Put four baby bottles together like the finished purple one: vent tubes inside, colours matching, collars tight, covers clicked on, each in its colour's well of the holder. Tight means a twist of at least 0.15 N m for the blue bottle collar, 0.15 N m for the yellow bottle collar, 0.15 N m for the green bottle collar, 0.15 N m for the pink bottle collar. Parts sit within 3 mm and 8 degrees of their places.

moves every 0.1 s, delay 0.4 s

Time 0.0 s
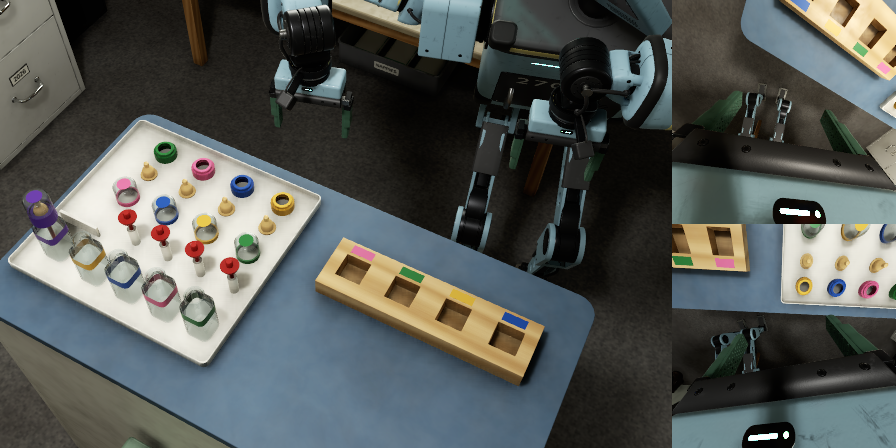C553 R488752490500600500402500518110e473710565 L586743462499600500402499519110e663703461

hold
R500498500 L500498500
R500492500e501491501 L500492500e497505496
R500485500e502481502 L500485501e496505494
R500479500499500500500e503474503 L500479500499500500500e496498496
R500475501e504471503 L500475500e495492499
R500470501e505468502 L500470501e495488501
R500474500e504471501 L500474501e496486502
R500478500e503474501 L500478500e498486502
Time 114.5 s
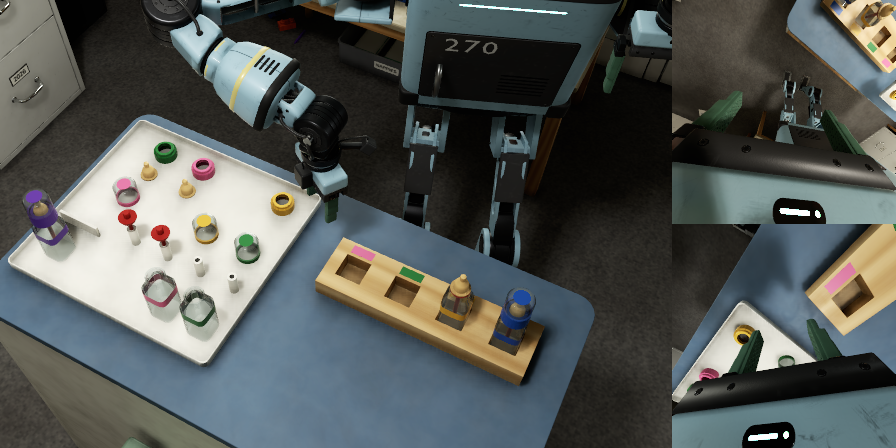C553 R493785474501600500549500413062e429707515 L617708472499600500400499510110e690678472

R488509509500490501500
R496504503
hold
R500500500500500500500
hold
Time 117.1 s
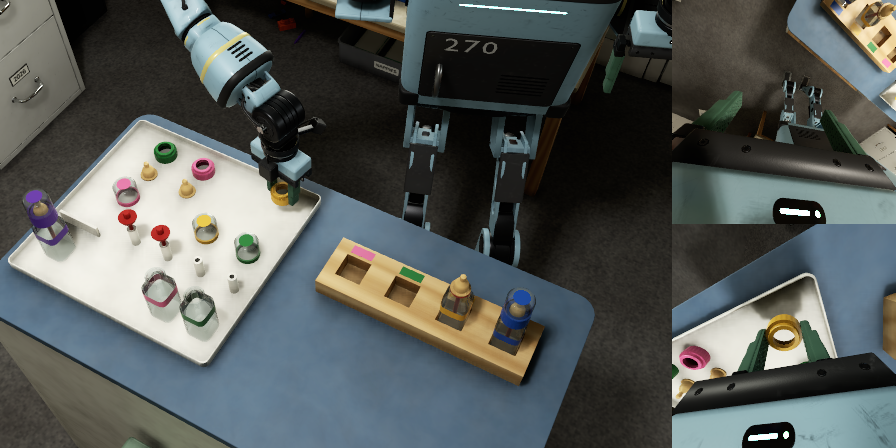C553 R474796489500600500580500440045e425708538 L617708472499600500400499510110e690678472

R538479468500482499500e518489443
R538481467500482499500
R539483467500482499500
R539485467500482500500
R540486466500482500500
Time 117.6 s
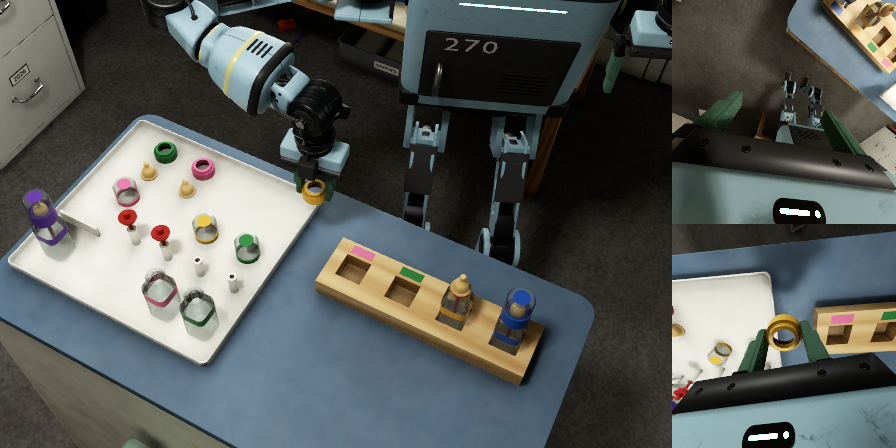C553 R492778475499600500596501472045e429704515 L617708472499600500400499510110e690678472

R540487465500482500500
R540489465500481500500e536492461
R540491466500481499500e538493465
R540493466499482499500
R540495466499482500500
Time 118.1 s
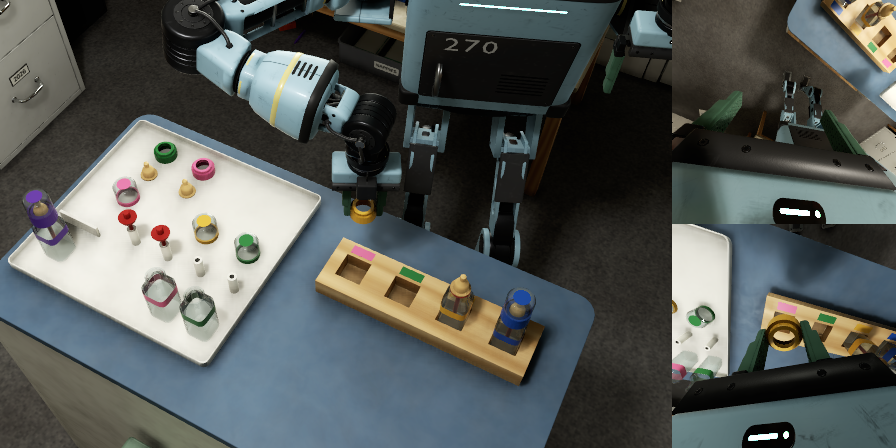C553 R513769458499600501600500506045e444699487 L617708472499600500400499510110e690678472

R540497465500482500500
R539499466500482500500
R533501472499482500500
R524502479499482500500e528501488
R513502488499488499500
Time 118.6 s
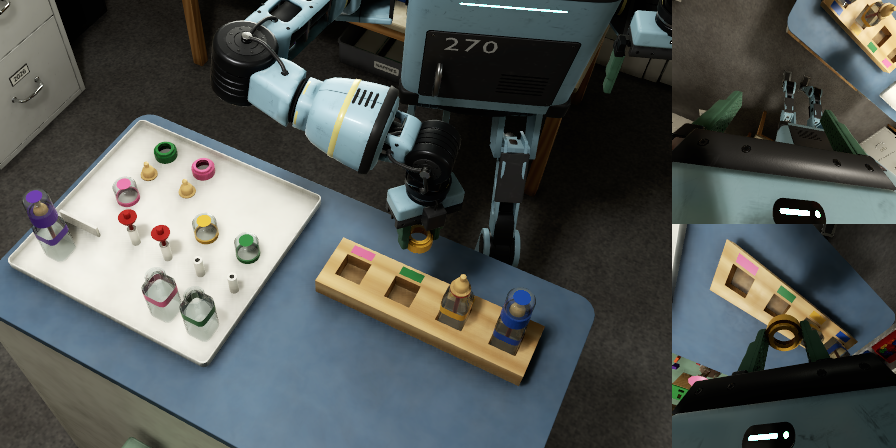C553 R536764439500600500591500541045e467697469 L617708472499600500400499510110e690678472

R504501495
R500499499500499500500
hold
hold
R500510500
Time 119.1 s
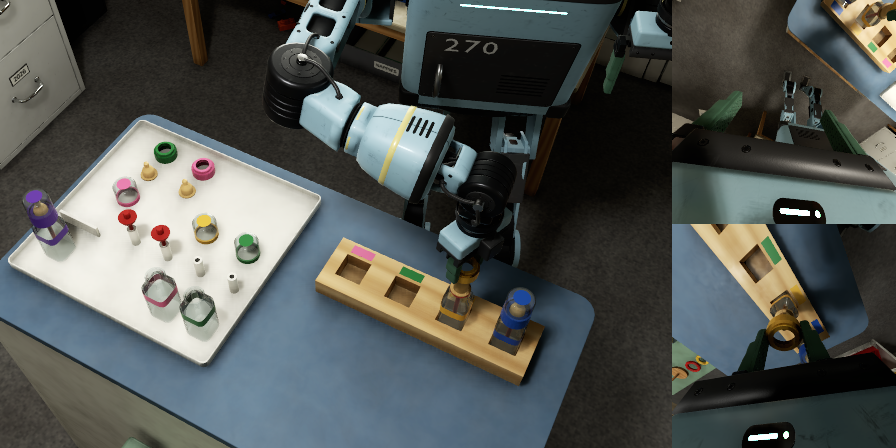C553 R552765427500600500575500567045e484699461 L617708472499600500400499510110e690678472

R500519500
R500523500
R500521499
R500518500
R500513500
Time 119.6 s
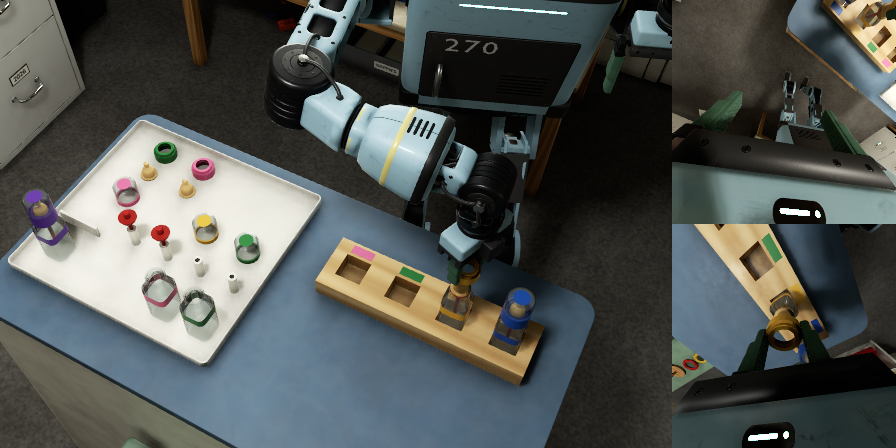C553 R552766426500600500574500567045e485699461 L617708472499600500400499510110e690678472

R500510500
R500508500
R500505500
hold
hold
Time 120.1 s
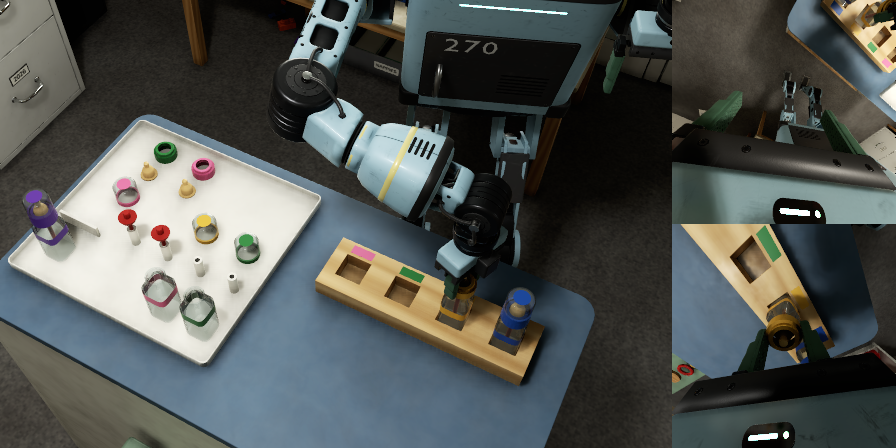C553 R552777426500600500574500567045e486705460 L617708472499600500400499510110e690678472

R500502500500523499500e500498500
R500502501500546499500
R500502501500553500500
R500502501500554500500e501501500
R500502500500555499500
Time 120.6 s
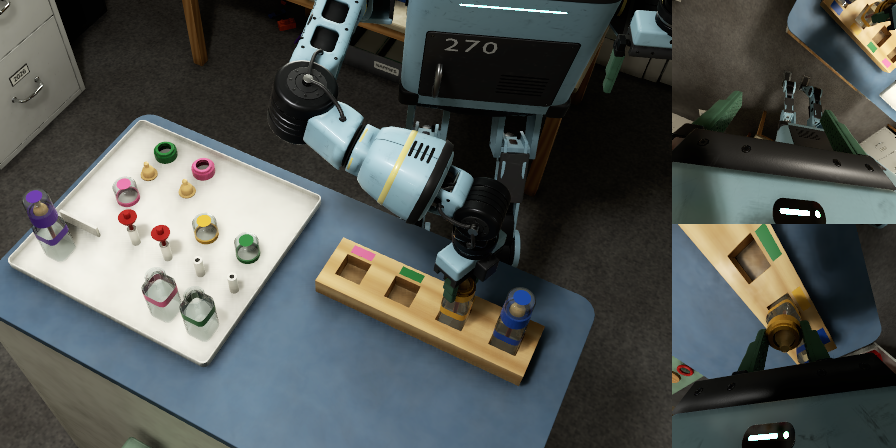C553 R552778426499600500574500567045e486707460 L617708472499600500400499510110e690678472

R500502500500554499500
R501502500500554500500e500500500
R501502500500555500500
R500502500499555499500
R500502500499554499500e498500501
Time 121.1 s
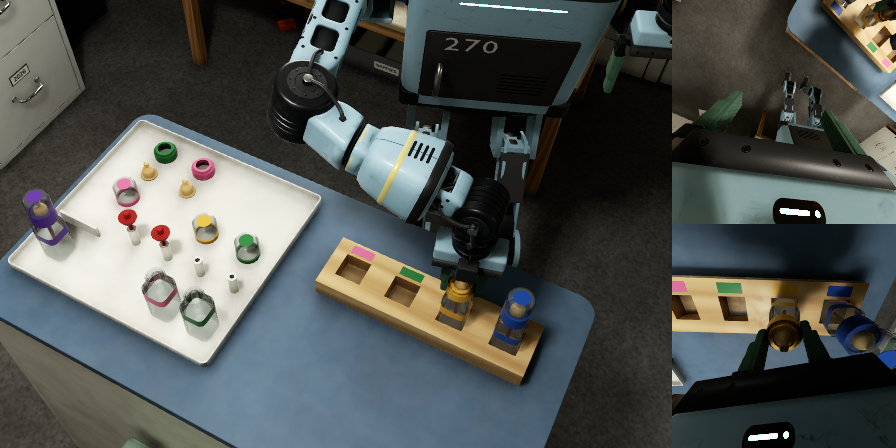C553 R552779426500600500595500469045e486706461 L617708472499600500400499510110e690678472

R500502500499554499500
R500502499499554500500
R500502499500555500500e500501500
R500502499499555499500
R500502500499554500500
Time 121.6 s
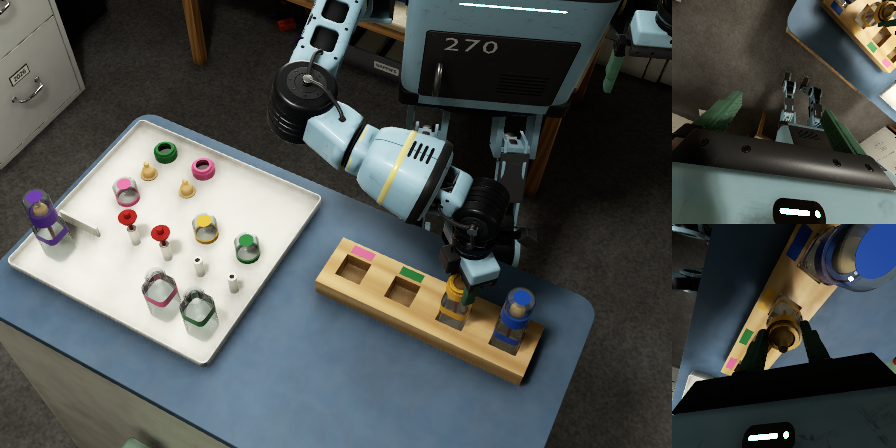C553 R552779426500600500524500403045e486707461 L617708472499600500400499510110e690678472

R500502500499554500500e500500500
R500502499499554500500
R499502499500554499500
R499502500499555499500e499501500
R499502500499555500500
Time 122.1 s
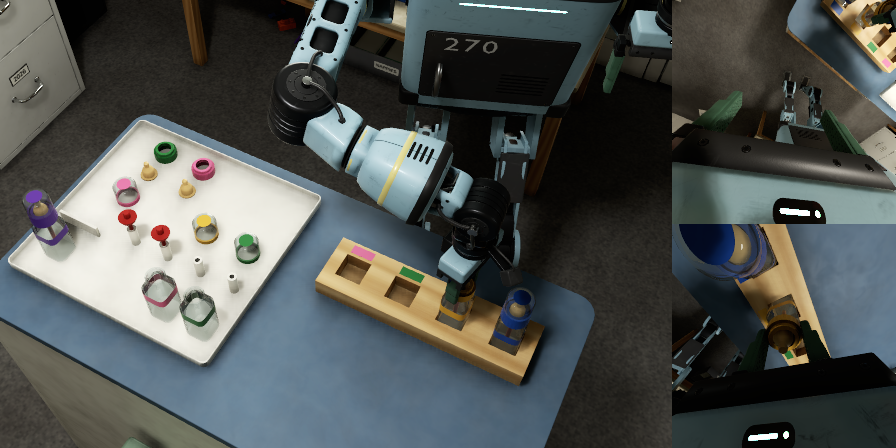C553 R553779426500600500429500429045e486708461 L617708472499600500400499510110e690678472

R500501500500555500500
R500501500500554500500e501500500
R499501500500554500500
R499501500500554500500
R499501501500554500500e500501500
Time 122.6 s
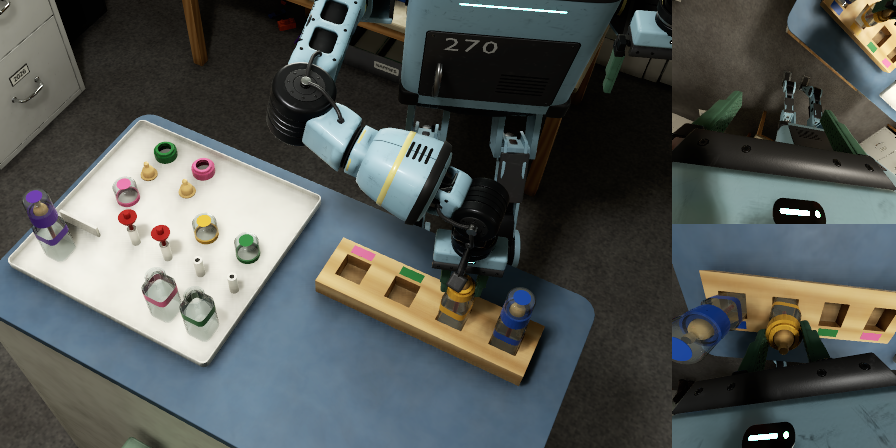C553 R552779426500600500403500524045e485708461 L617708472499600500400499510110e690678472

R500501501500551500500
R500501501500534500500
R500501501500517500500
R500501501500509500500
R500501500501507500500
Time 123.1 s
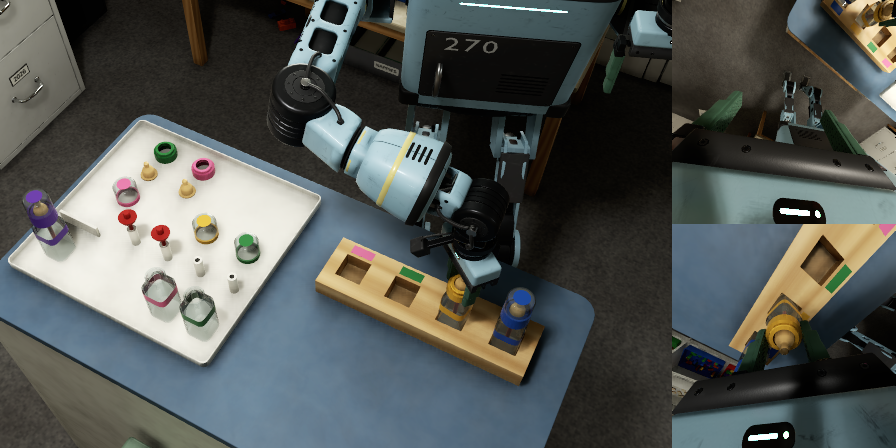C553 R552779426500600499469501595045e485708461 L617708472499600500400499510110e690678472

R500501500501507500500
R500501501500508500500
R500501501500508500500e501497499
R500501500501507500500
R500501500501507500500
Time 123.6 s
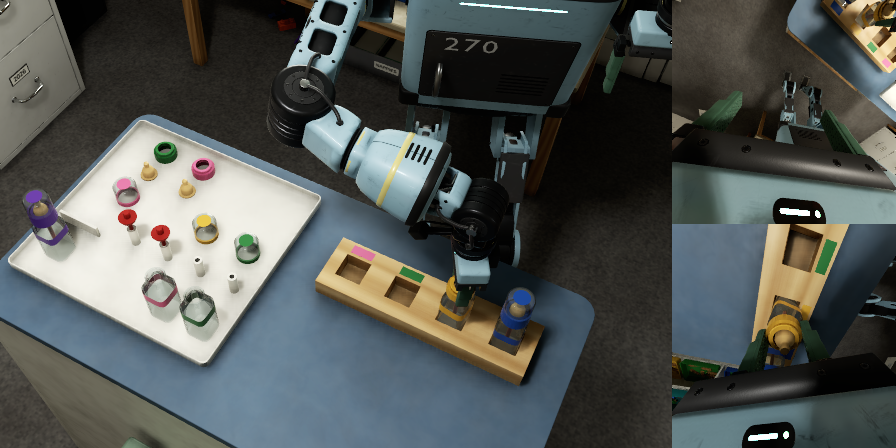C553 R552779426500600500499500600045e485709461 L617708472499600500400499510110e690678472

R500501501500507500500
R500501501500507500500
R503501501500507500500e501511500
R506501502501506500500e502539505
R502501502501507500510e502560511
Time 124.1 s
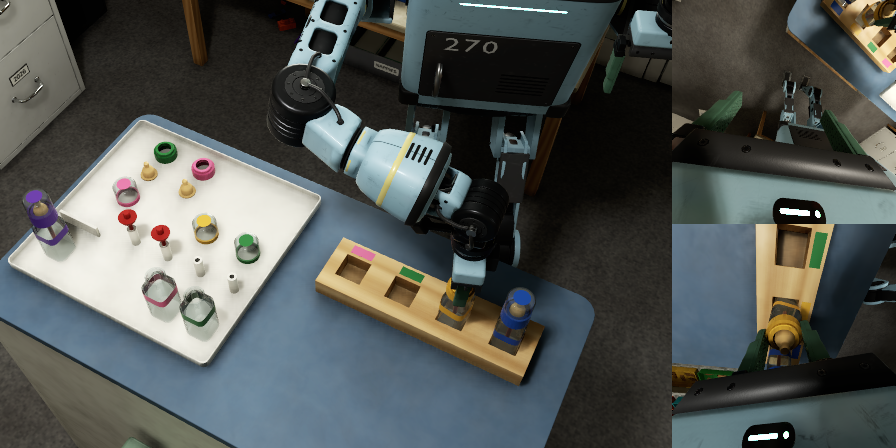C553 R552779426500600500514500599045e485708461 L617708472499600500400499509110e690678472

R498502501501506499509e501545511
hold
hold
R500501500501497500500
R500500500501479500500
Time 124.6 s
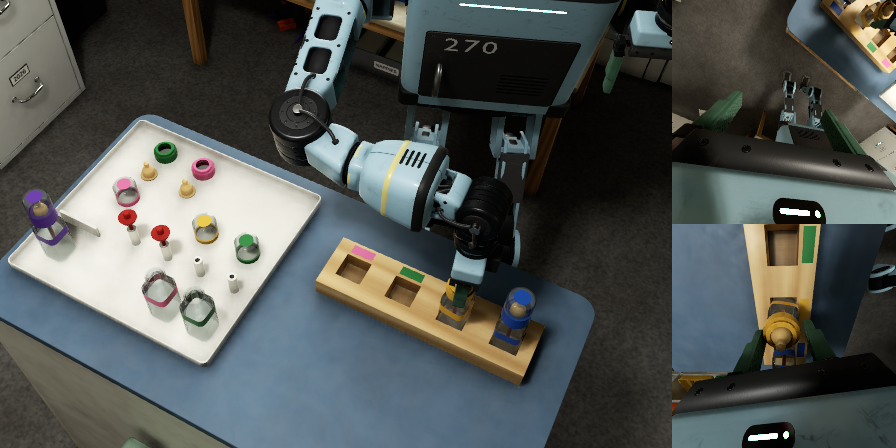C553 R553779426499600499526501596055e486722463 L617708472499600500400499510110e690678472

R500500500500458500500
R500500500500447500500
R500500500500445500500
R500499499501445500500e498491498
R500500500501445500500
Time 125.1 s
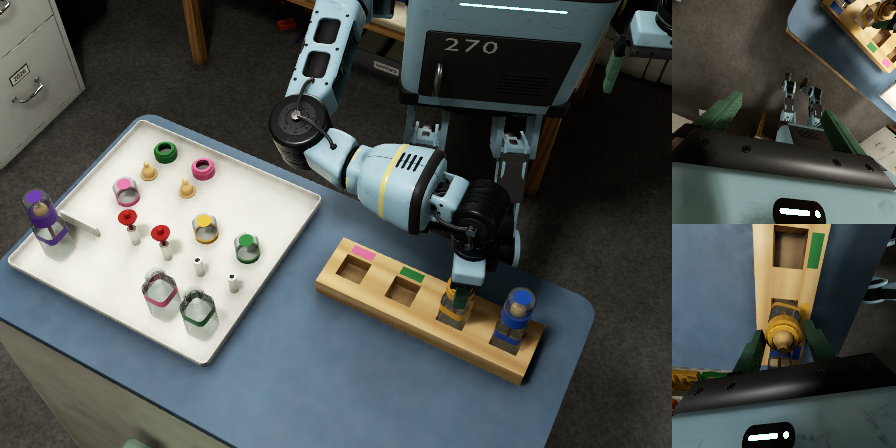C553 R552779426500600500506500600054e486726464 L617708472499600500400499510110e690678472

R500500500500445500500
R500500500500445500500e499492499
R500499500501445500500
R500500500501445500500
R501501500500445500500
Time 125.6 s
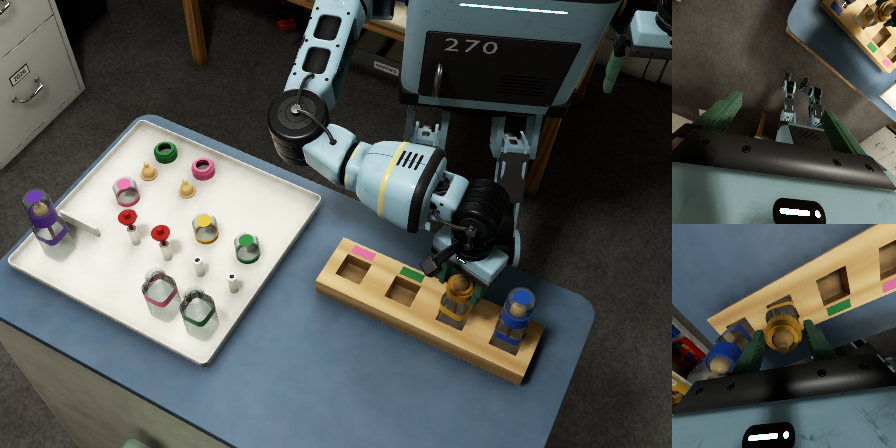C553 R552779426500600500417500556054e485723463 L617708472499600500400499510110e690678472

R500500500500445500500e500492498
R500499500500445501500
R500499500500445500500
R500500500501445500500
R500500500501445500500
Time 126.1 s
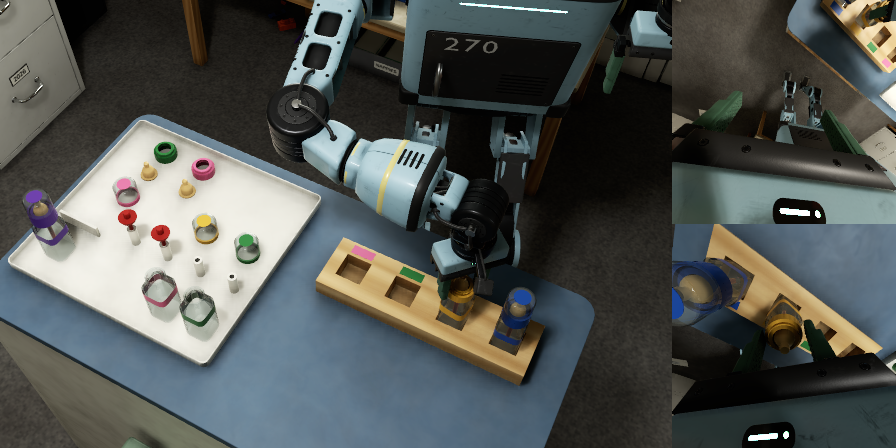C553 R552779426501600500410500456054e485720463 L617708472499600500400499510110e690678472

R500500500500445500500e501493498
R500500500500445500500
R500500500500445500500
R500500500500448500500
R500500500500466500500
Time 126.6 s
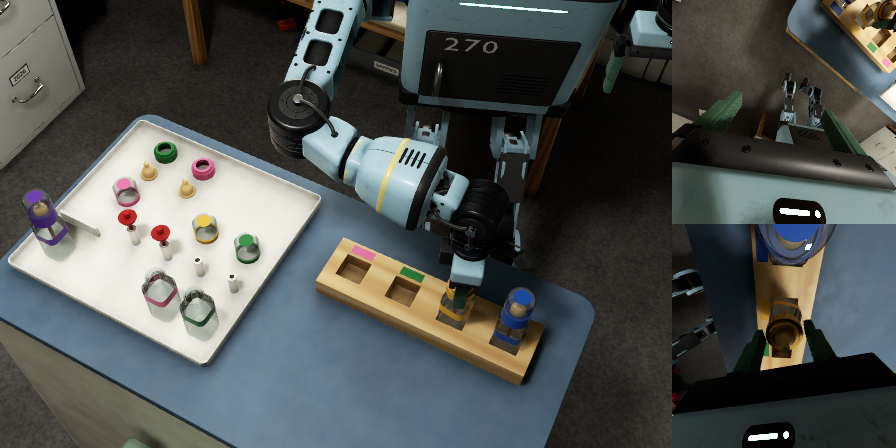C553 R552779426501600501493501400054e485717462 L617708472499600500400499510110e690678472

R500500500500487500500
hold
R500500500500500500484
hold
hold
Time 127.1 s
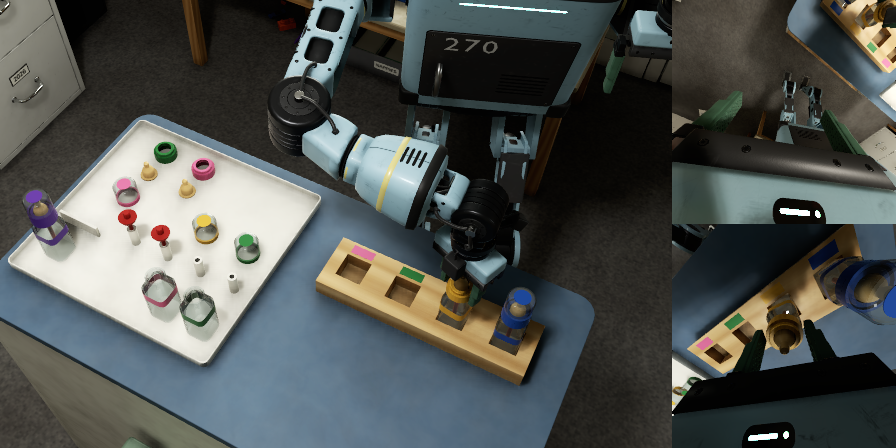C553 R552779426500600500568500427054e485715462 L617708472499600500400499510110e690678472

hold
R500500500500503501500
R500500500500521500500e500498499
R500500500499542500490
R500500500499553500500
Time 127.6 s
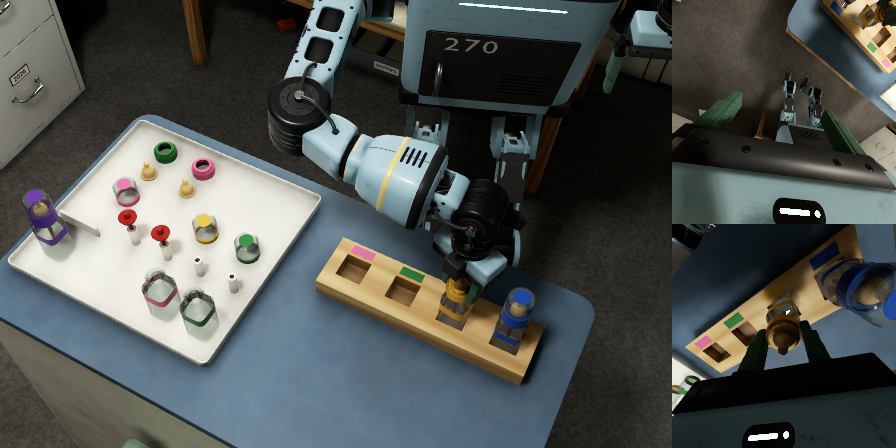C553 R552779426500600500569500427045e485715462 L617708472499600500400499510110e690678472

R499501500500555500500e500504501
R499501500500555500500
R499501500500555500500
R499501500500555501500e501504500
R499501500500555501500
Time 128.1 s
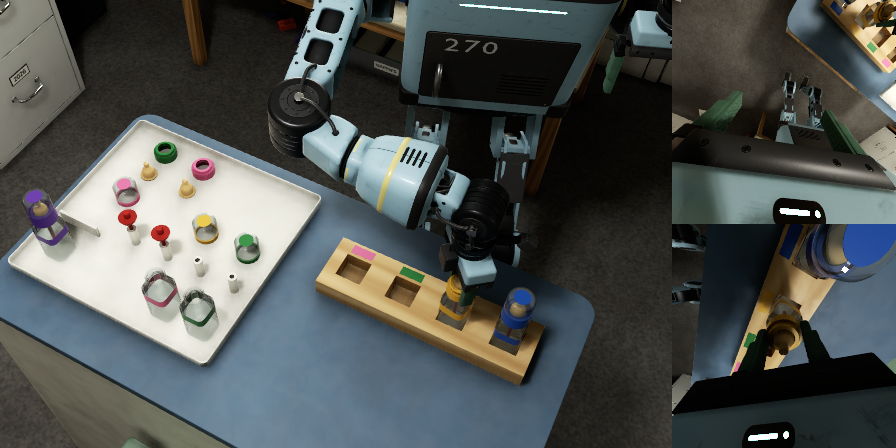C553 R552779426500600500512500401045e485716462 L617708472499600500400499510110e690678472

R499501500500555501500
R499501500500555501500e501504501
R499501500500555501500
R499501500500555501500
R499501501500555501500e501505501
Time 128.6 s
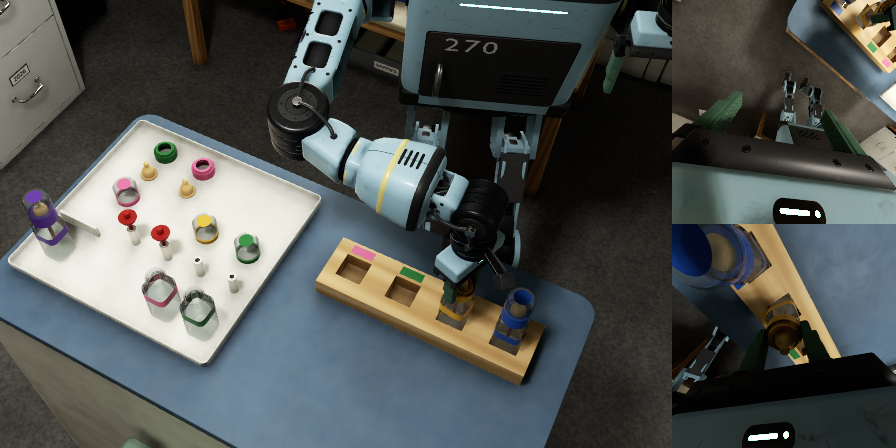C553 R552779426501600500421501439045e484718462 L617708472499600500400499510110e690678472

R499501501500556501500
R499501501500555501500
R499501501500555501500e502506500
R499501501501555501500
R499501501501555501500
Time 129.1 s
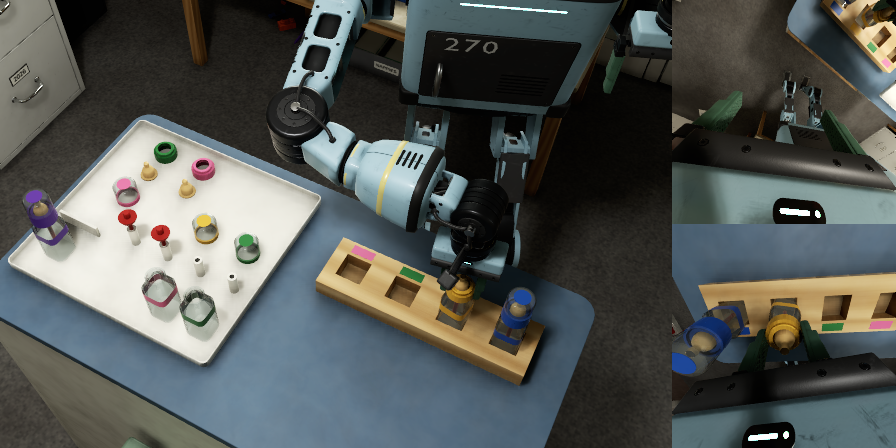C553 R552779426501600499408501538045e484722463 L617708472499600500400499510110e690678472

R499501501501555501500e503506502
R499501501501552501500
R499501501501534501500
R500501501500513501500
hold
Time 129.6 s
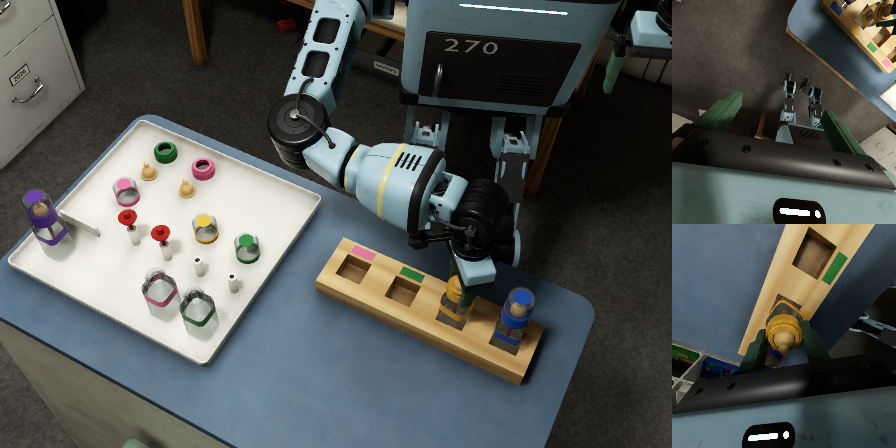C553 R552779426501600499477501597045e485726464 L617708472499600500400499510110e690678472

R499501501501500500500
hold
hold
R500501501501499501510
hold
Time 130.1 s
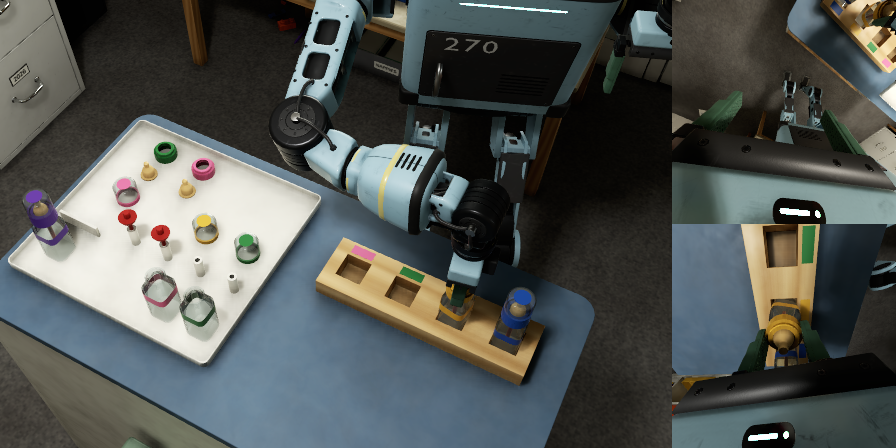C553 R552780426500600499528501596045e486728465 L617708472499600500400499510110e690678472

hold
R500499500500500500500
R500499500500494500500
R500499500500474500500
R500500499500455500500e498491498
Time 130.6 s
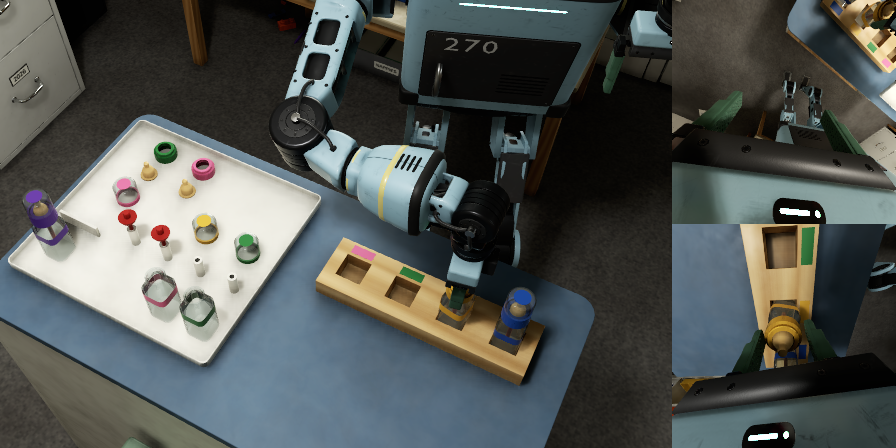C553 R552780426500600500528500596055e486728465 L617708472499600500400499510110e690678472

R500500499500448500500
R500500500501448500500
R500500501501448500500
R500500500501448500500e498492498
R500500500500448500500
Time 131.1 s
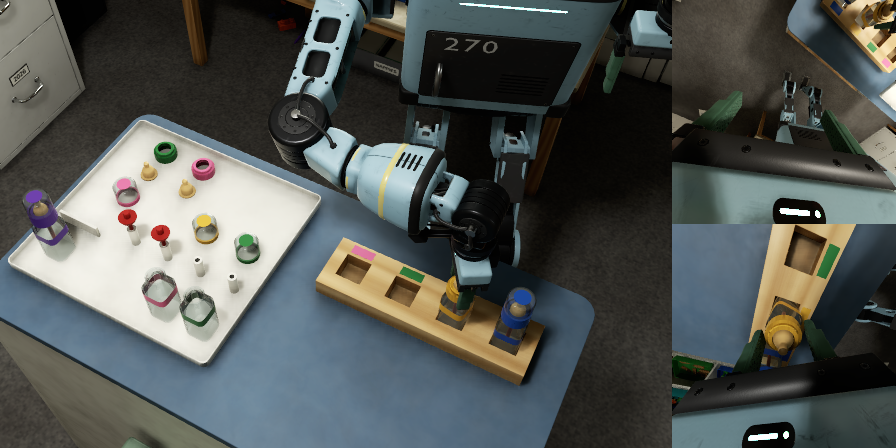C553 R552780426500600499482500598055e485726464 L617708472499600500400499510110e690678472

R501500500500448500500
R501500500501448500500
R500500500501448500500e500492498
R500500500500448500500
R500500500500448500500
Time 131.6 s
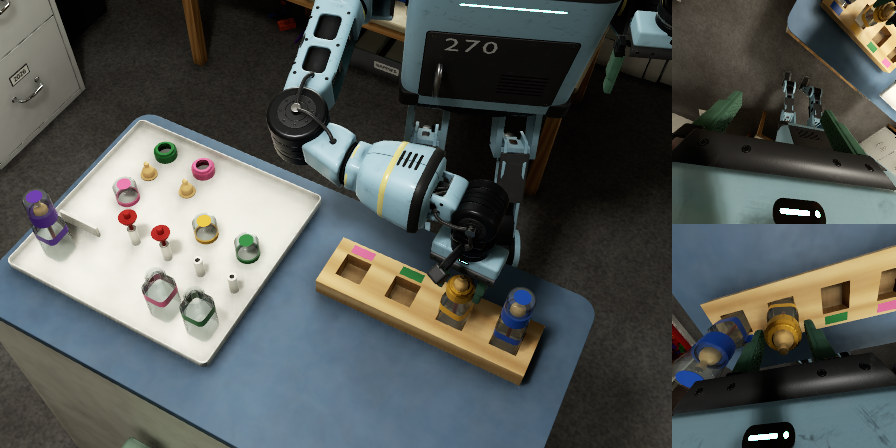C553 R552780426500600499408500539055e485722463 L617708472499600500400499510110e690678472

R500500500500448500500
R500499499500448500500e500493499
R500500500500447500500
R500500500501447501500
R500501500501448501500
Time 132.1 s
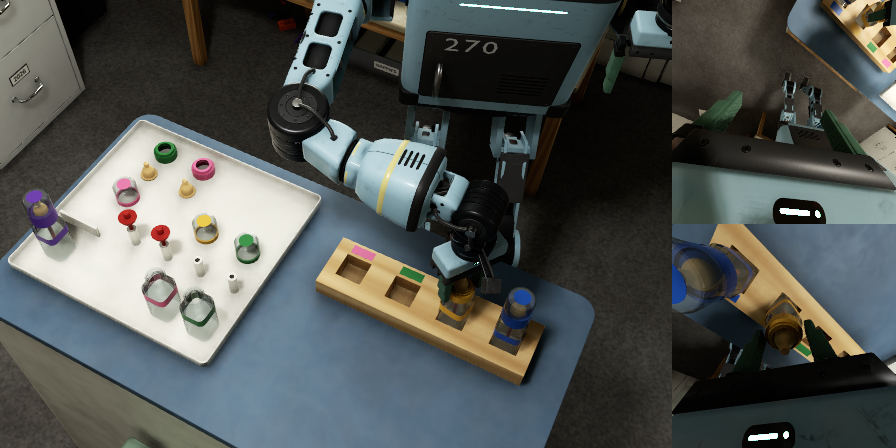C553 R552780426500600500417500444055e485719463 L617708472499600500400499510110e690678472

R500500500500448500500e500494499
R500500500500448500500
R500499500500448500500
R500500501500448500500
R500500500500448500500e500495499
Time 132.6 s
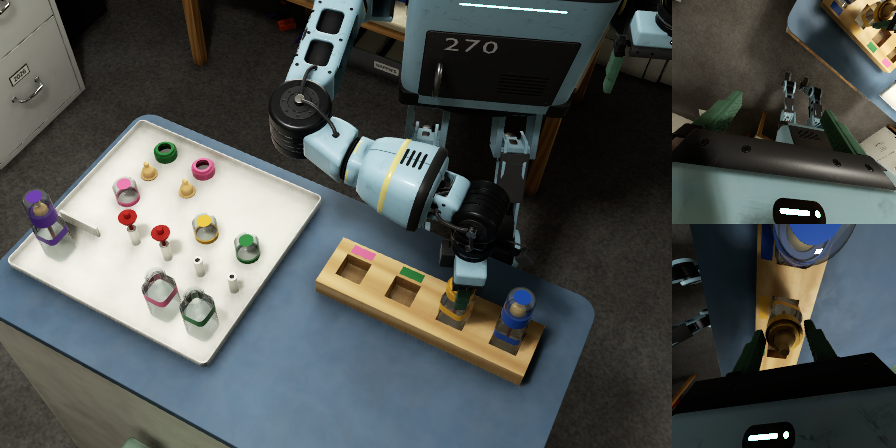C553 R552780426500600500501500400055e485717462 L617708472499600500400499510110e690678472

R500500500501448500500
R500500500500454500500
R500500500500474500500
R500500500500492500500
hold
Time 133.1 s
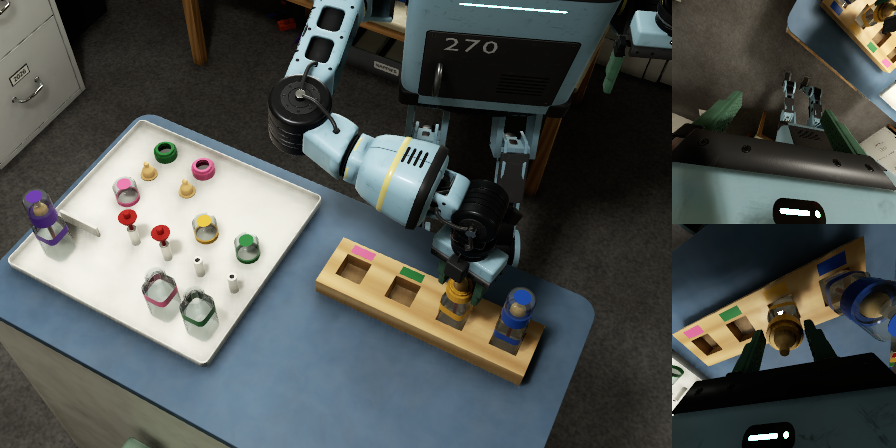C553 R552780426500600500584500446055e485714462 L617708472499600500400499510110e690678472

R500500500500500500483
hold
hold
hold
R500500500500507500500
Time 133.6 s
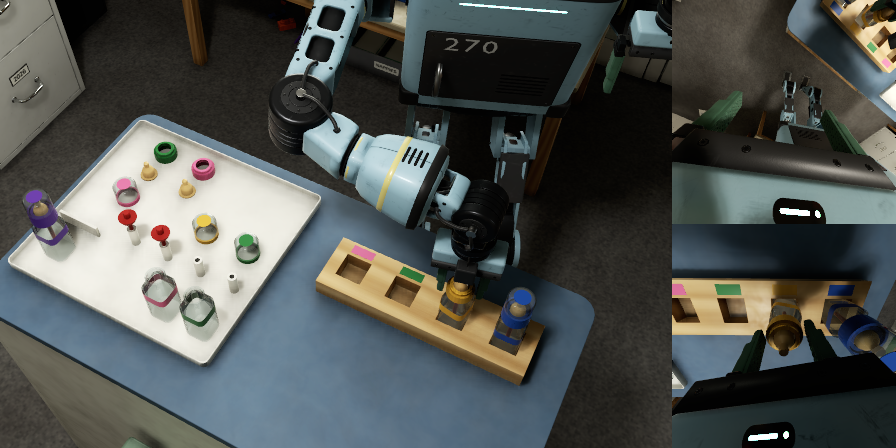C553 R552780426500600500597500477055e485714462 L617708472499600500400499510110e690678472

R500500500500526500500e500499500
R500501500500543500490
R500501500500550500500
R499501500499551500500
R499502500499552500500e499502500
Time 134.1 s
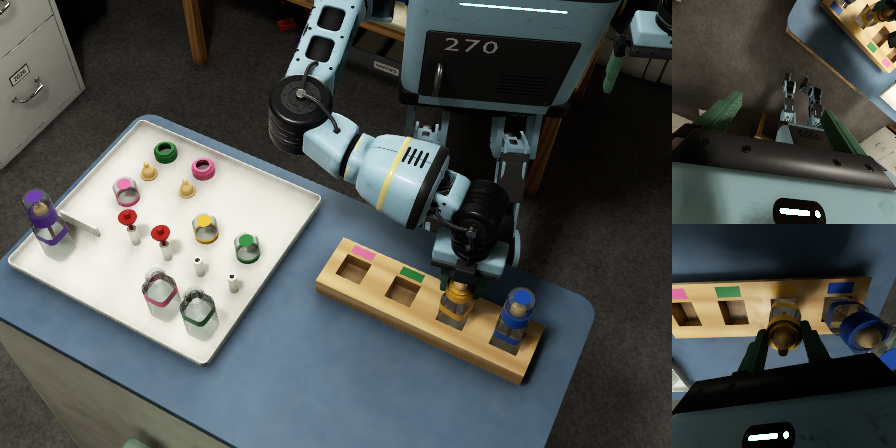C553 R552780426500600500595500468045e485714462 L617708472499600500400499510110e690678472

R499502500500552500500
R499502500500551500500
R499502500500551501500
R499503500500551501500e501503501
R499503500499551501500
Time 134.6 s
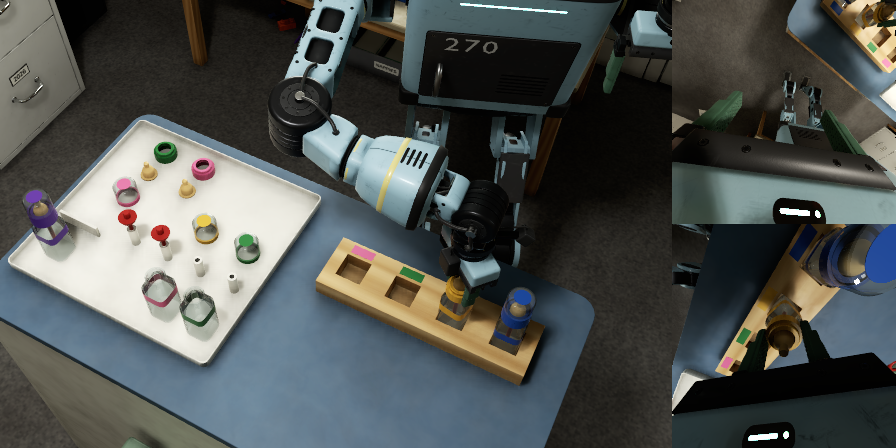C553 R552780426501600500529500404045e485715462 L617708472499600500400499510110e690678472

R499503500499551501500
R499503500500551501500
R499504500500552501500e500505501
R499504501500552501500e500504501
R499504501499551501500e500506501
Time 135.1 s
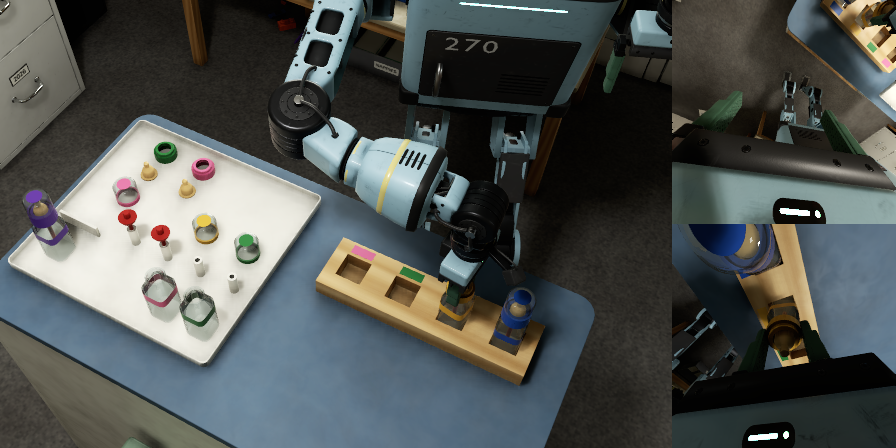C553 R553780426501600500438501422045e485718462 L617708472499600500400499510110e690678472

R499505501500551501500e500507501
R499505501500551501500e501507501
R499505501500549501500e501508502
R499505501500542501500e501507502
R499505501500536501500e501506501
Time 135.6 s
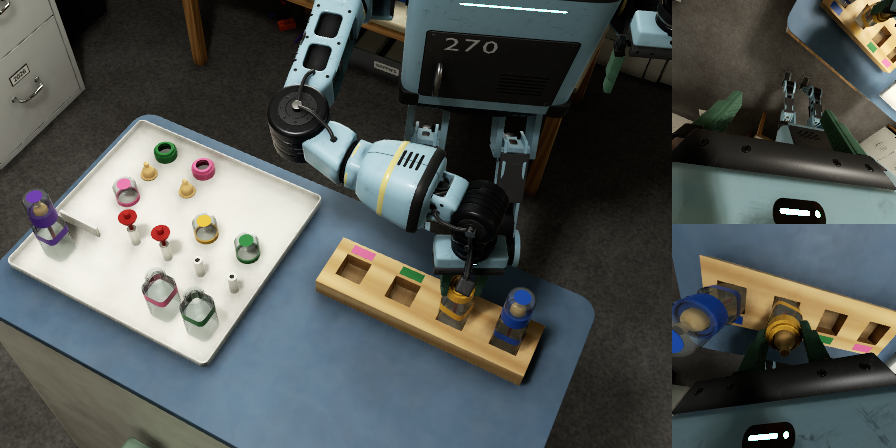C553 R553780426501600500400501508045e485721463 L617708472499600500400499510110e690678472

R499505501501535500500e501507501
R499505501501536500500e501507502
R499504501500535500500
R499503501500530500500
R499503501500518500500
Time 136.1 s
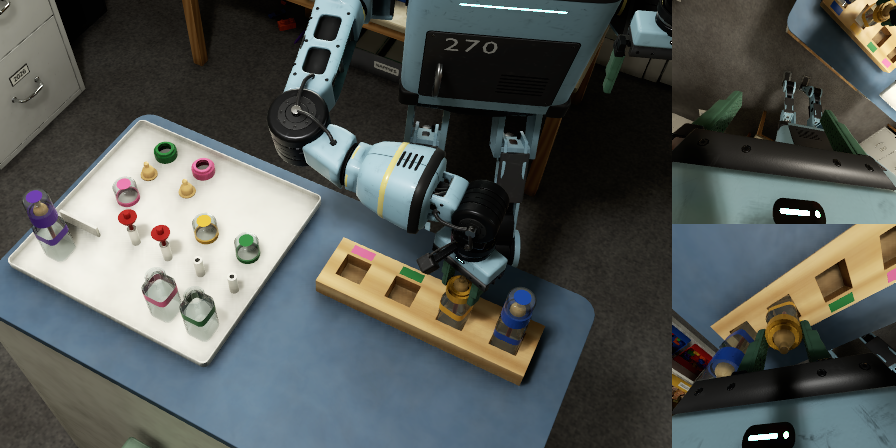C553 R552780426500600499434501575046e485723463 L617708472499600500400499510110e690678472

R499503501500506500490
R499503501500502500490
R499503501500501500490
hold
hold
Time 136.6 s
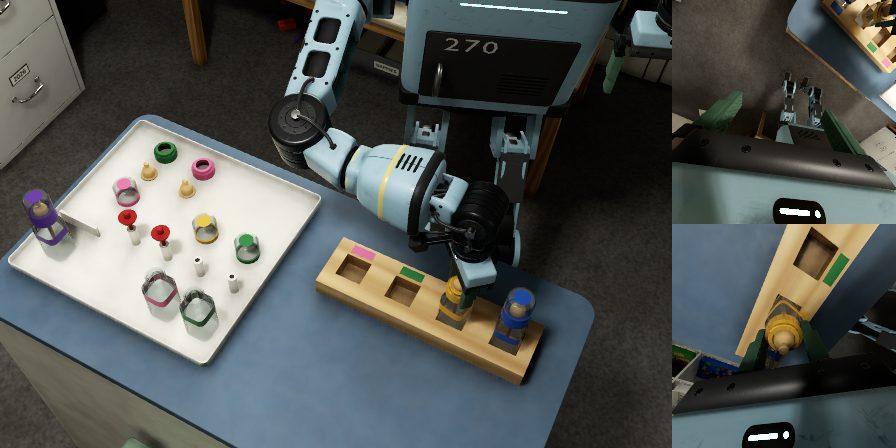C553 R552781426500600499475501597045e485726464 L617708472499600500400499510110e690678472

hold
R499502500500494500500
R499501500500487501500
R500500500500483501500
R500500500500483500513
R500499500500489500500
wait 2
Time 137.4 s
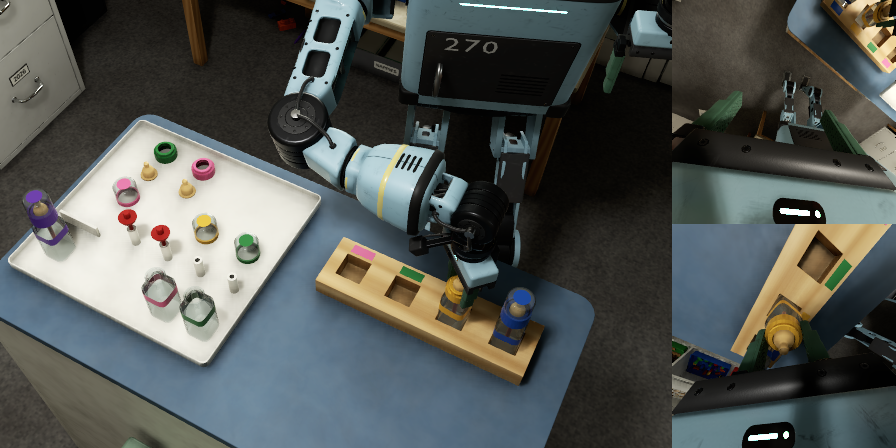C553 R552781426500600500464500593045e485726464 L617708472499600500400499510110e690678472

R500499500
R500491500
R500481500e499488497
R500472500e499483496
R497469501500500500504
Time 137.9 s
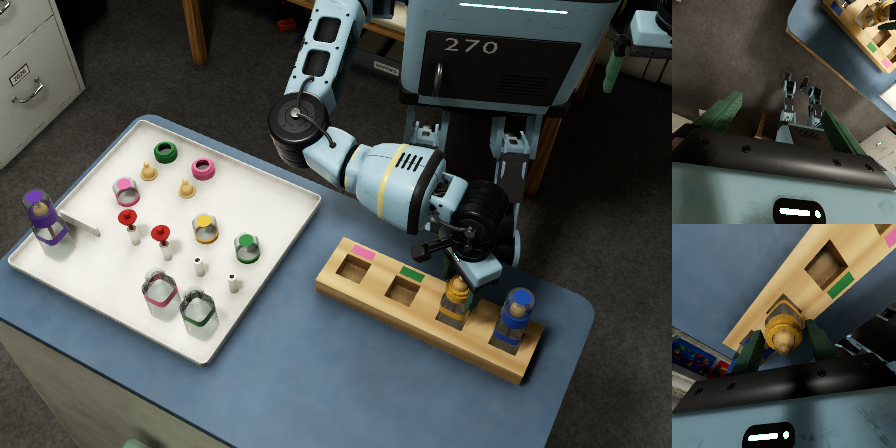C553 R552780426500600499452501588058e485725464 L617708472499600500400499510110e690678472

R482474508501497500500
R464482515501495500500
R454491519500494500500
R452496521500494500500
R452501522501494500500e457497528
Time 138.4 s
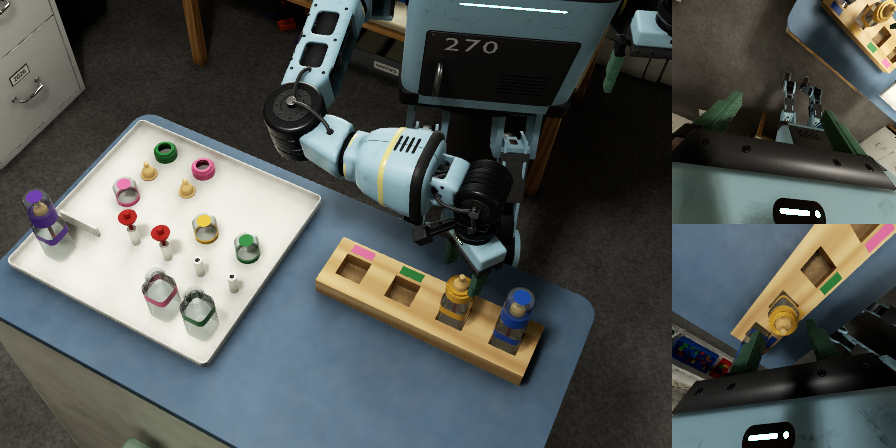C553 R551768427500600499451501587062e484719463 L617708472499600500400499510110e690678472

R453503521501494500500e459496531
R453505520500494501500e461497533
R452507521500494501500
R452508521501494500500
R452507521501494500500
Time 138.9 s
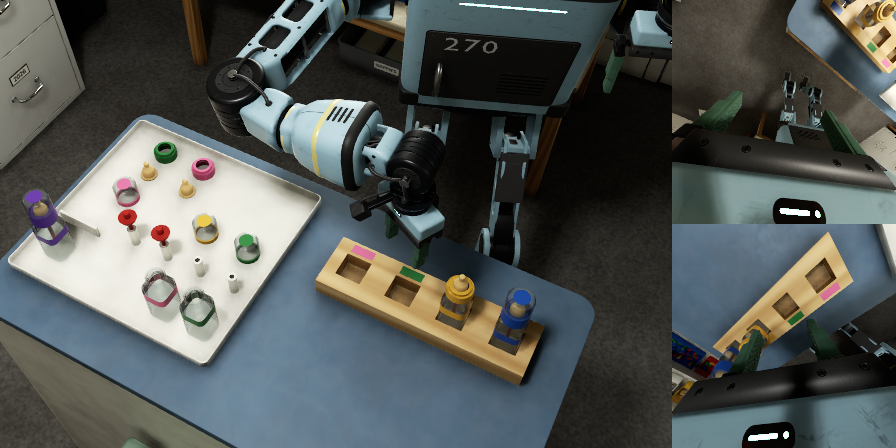C553 R526764437500600499442501581062e461717474 L617708472499600500400499510110e690678472

R452510521501494500500
R452510521500494500500
R453512521500494500500
R453513520500494501500
R453514520501494501500
